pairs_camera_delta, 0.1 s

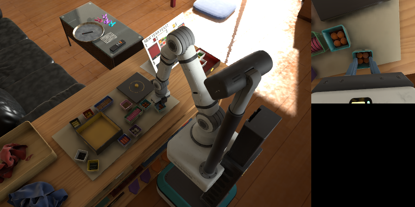R 29 12 1547, 0 58 81, 80 -49 35, 34. Base. Camera 1308, 0 -59 -81

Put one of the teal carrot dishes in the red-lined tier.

position x=+0 y=-8 z=-11 rotation rx=+0.0 ry=-0.2 rz=+0.0 grip=+4 | base forward=+0 left=+0 turn_left=+0.0
